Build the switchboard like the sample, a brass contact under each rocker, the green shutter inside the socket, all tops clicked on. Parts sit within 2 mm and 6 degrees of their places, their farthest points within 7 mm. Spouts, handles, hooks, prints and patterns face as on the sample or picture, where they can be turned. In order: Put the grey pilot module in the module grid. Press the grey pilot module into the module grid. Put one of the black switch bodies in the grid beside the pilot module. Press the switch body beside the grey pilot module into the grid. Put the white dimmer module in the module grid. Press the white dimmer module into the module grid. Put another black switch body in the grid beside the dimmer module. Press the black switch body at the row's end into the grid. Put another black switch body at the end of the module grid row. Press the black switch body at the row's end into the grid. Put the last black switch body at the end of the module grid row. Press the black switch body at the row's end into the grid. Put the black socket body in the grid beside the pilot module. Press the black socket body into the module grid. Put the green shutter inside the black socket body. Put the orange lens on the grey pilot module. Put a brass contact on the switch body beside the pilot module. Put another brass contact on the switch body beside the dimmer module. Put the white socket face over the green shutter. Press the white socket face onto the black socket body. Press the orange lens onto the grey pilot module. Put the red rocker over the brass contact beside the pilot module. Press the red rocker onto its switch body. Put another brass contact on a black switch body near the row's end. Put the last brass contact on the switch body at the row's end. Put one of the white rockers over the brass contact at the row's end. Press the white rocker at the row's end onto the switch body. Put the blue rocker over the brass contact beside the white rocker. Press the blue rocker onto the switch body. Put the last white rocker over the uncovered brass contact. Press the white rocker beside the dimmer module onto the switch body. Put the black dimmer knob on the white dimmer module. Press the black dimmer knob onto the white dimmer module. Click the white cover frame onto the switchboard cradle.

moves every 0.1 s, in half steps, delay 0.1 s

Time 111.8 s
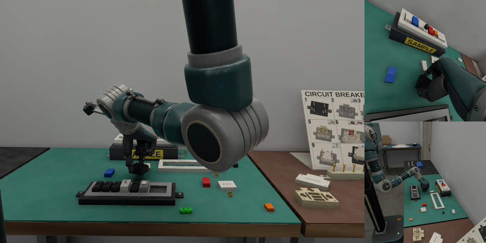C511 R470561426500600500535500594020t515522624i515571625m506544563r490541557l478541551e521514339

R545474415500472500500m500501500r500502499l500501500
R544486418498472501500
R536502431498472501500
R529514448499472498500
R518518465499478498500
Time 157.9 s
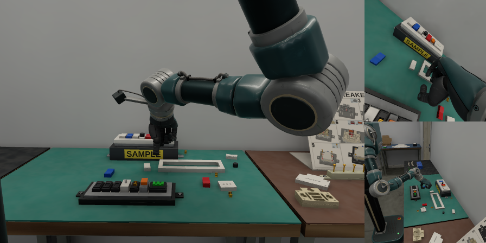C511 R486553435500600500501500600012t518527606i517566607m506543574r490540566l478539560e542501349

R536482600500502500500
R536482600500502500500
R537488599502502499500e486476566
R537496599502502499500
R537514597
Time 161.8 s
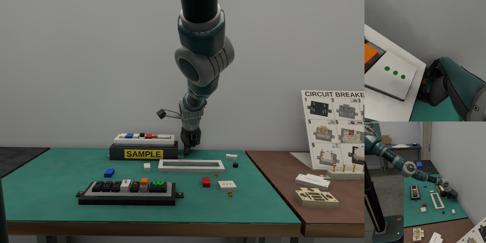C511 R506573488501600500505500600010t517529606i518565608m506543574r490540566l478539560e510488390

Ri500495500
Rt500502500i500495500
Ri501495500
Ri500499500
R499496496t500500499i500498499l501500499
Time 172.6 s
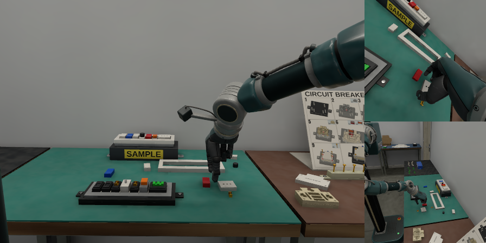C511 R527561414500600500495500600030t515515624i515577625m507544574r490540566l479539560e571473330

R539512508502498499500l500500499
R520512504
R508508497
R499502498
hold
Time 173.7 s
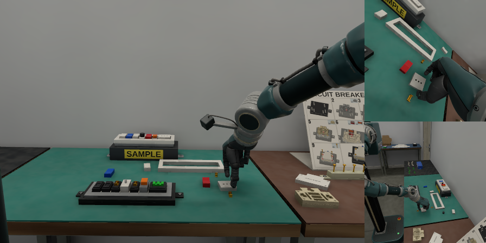C511 R534566416500600500493500600030t515516624i515578625m506544574r490540566l478539559e570474330

R499516496
R499514496
hold
R497502497
hold
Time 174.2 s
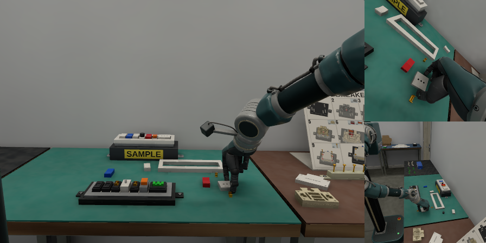C511 R534569416500600501493499600030t515516624i515578625m506544574r490540566l478539559e569476330

Rt500499500
hold
R497500497i500501501
R497496497t500503500i500498500
Rt500505500i500495500
hold
Rt500504500i500495500
Rt500504500i500495500
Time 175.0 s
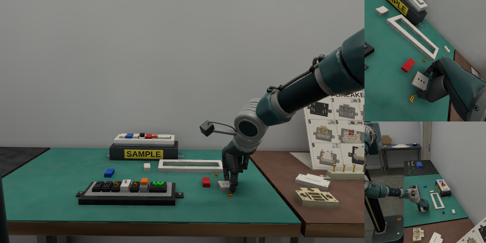C511 R534568416500600500493500600023t515520625i515572626m506544574r490540566l478539559e569475330

Rt500501500i500499500
Rt500505499i500495499m500500499r500500499
Rt500509498i501491498m500500497r500500497l501500497
Rt500511498i501489498
Rm500500497r500500497
Rt501511498i501488498m500500497r500500497l501501497
Rm500500497r500500497
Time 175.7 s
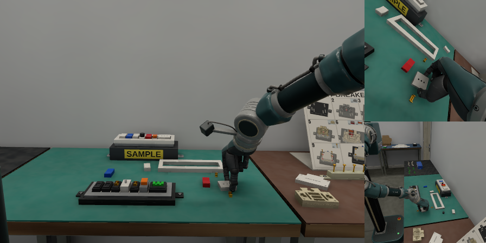C511 R534568416500600500493500600021t515521624i515571625m506544571r490540563l479539556e569475330

Rt501512498m500500497r500500497l500501498
R497496499m500500497r500500497l500500498
R492488496
R485478494m500500497r500501498l500501498
R469472489500502500500e506490500
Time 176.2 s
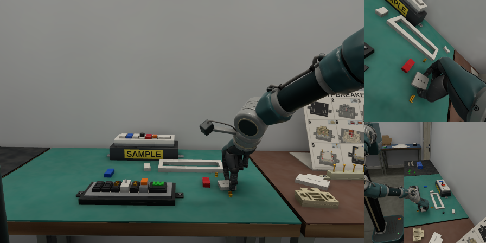C511 R533567416500600500493500600021t515522624i515571625m506544566r490540559l479540553e570474330

R450470483500504500500
R427472478m500501498r499501499l500501499
R409476474500504500500
R401478470
R401478470500504500500r500501499
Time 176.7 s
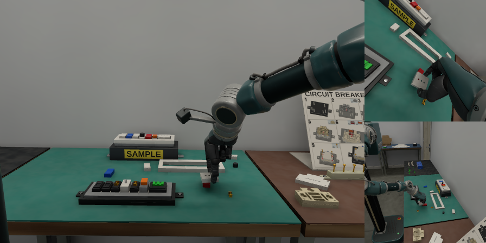C511 R516560411500600500496500600021t515522624i515571625m506545563r490541557l478542551e566481328

R404482471
R408486472500502500500e460548501
R423494477500504500500e463544502
R439502482
R460508486500502500500
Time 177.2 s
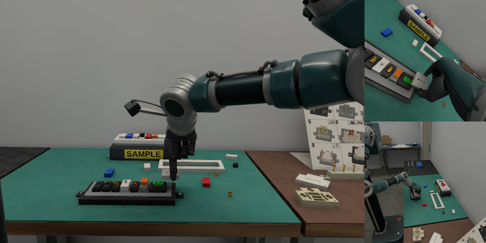C511 R493557404500600501500499600021t515522624i515571625m506545563r490542556l478542551e556494328

R475510489
R488508496
R495502497
hold
hold
R500506500
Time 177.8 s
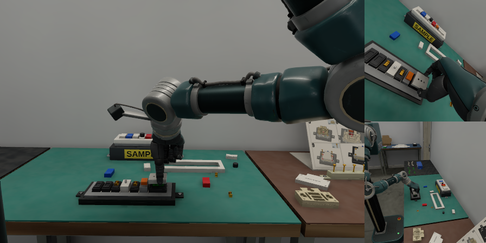C511 R488558403500600500500500600021t515522624i515571625m506545563r490542556l478542551e553496327

R500510500
R497512499
R497512499
R497510499
R497506499
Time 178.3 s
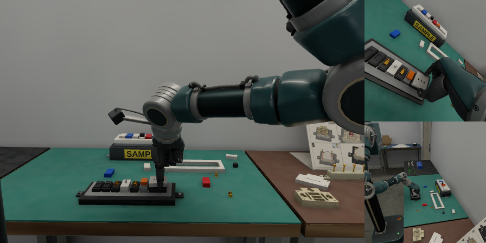C511 R488561403500600500500500600021t515521624i515571625m506545563r490542556l478542551e552497327

R499506498
R499506498
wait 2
R497502499t500506499i501494499
R497500499t500499500i500499500
R497498499i500501500
R499496498t500499500i500502500
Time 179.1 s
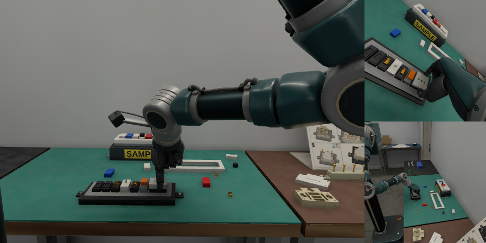C511 R488562403500600501500499600023t515520624i515572625m506545563r490542556l478542551e552497327

R499492498t500498500i500502500
R497486499t500497500i500503500
R497478499t500494500i500506500m500499504r500500503l500499503
R499476503m500499506r500499504
R494484519t500497500m500500506r500497504l501498506
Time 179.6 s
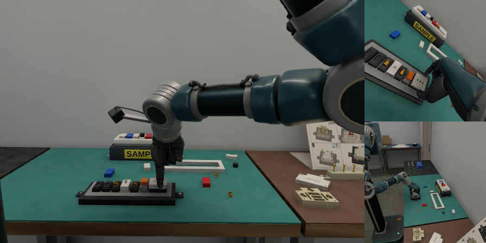C511 R488558403500600500500500600030t515515624i515578625m506544565r490542558l478541553e553496327

R489494537m500500506r500499505l500499503
R488502540m500500505r500500504l500500503
R490506533m500499504r500501503l500500502
R493512517500498500500r500500502
R497516503m500500501r500500502
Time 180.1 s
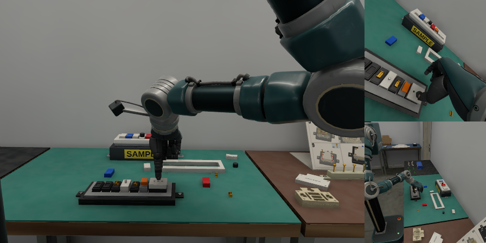C511 R486558412500600500500500600033t515513624i515580625m506543574r490540564l478540558e549499333

R499520496l500500501
R499524496t501501500e498500501
R501530496
R503536495l501499501
hold
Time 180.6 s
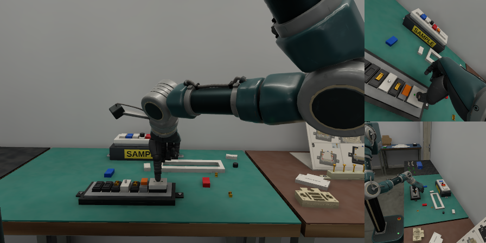C511 R486560412499600500499500600034t514512624i515580625m506544574r490540566l478540559e549499334

Rt503503501
hold
Rt503504502
R502530493
R502518493t503505502
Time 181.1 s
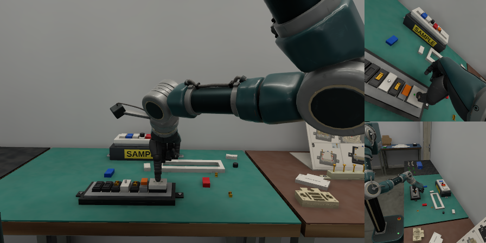C511 R486560412499600498499502600034t514512624i515580625m506544574r490540566l479539560e549499335

R502506493
R501494496
R497482497t502502500
R487478498t500500499
R476484498t499498499
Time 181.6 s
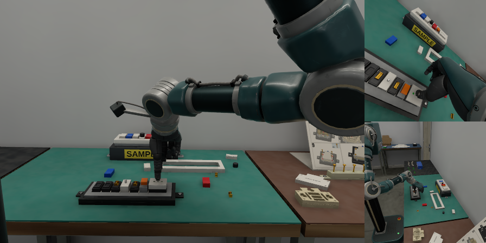C511 R486557412500600499499501600030t517517625i515580625m506544574r490540566l479539560e550499334

R465490497t498497499
R461494498
R470502498
R480512498
R491518497
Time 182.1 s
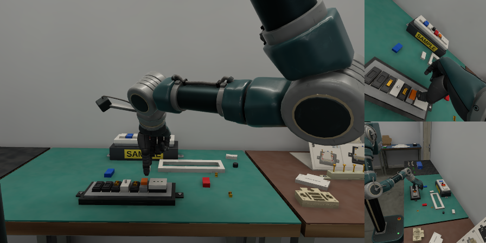C511 R478556412500600500499500600033t515514624i515580625m506544574r490540566l479539560e544503335

R497518497
R499520498
R499522498
R499528498
R501532496t501502501e499502498
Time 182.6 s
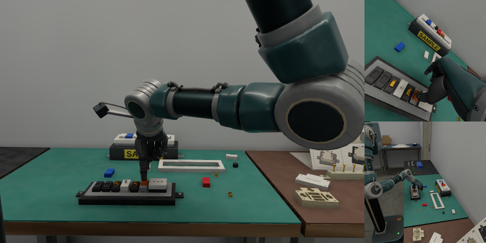C511 R477559412499600500499500600034t514512624i515580625m506544574r490540566l479539560e543504335

R503534495
Rt502504501
hold
R504532494503502497500t503504501
Rt503505501
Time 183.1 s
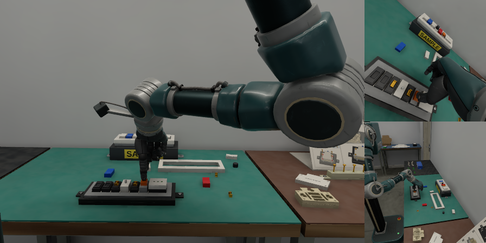C511 R477559412499600498499502600034t514512624i515580625m506544574r490540566l479539560e543504337

R503532495
R503530495t503505501
R503518495
R503504495t504506501
R501492497
R502482499
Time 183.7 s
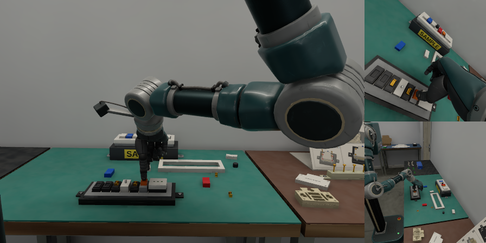C511 R478559412500600498500502600030t517517625i515580625m506544574r490540566l479539560e543504336

R515480501t499499500
R531484504t498497500
R554492509502502499500t498496500
R570498514500504500500
R586506518e554450492
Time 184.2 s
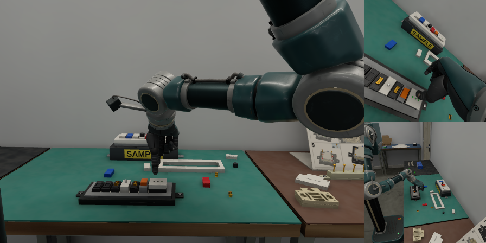C511 R489555414500600500501500600032t516514625i515580625m506544574r490540566l479539560e551498334

R595512519500502500500e554446492
R595518519502504499500e548450492
R586522518
R572522514500504500500
R556522511
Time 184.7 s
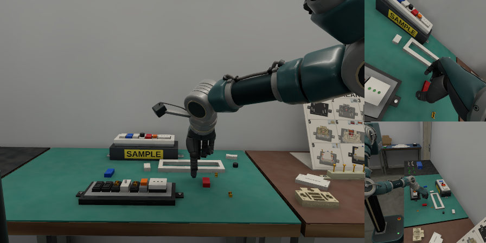C511 R513560419500600500504500600032t516514625i515580625m506544574r490540566l479539560e562486333

R534520506500502500500
R518514503
R506508500
hold
hold
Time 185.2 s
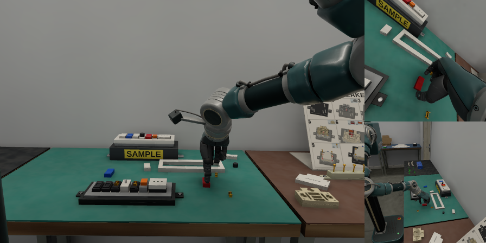C511 R519564420500600500505500600032t516514625i515580625m506544574r490540566l479539560e563485332

hold
R497506499502502499500
R497514499
R497518499500502500500
R496516499
R497514499
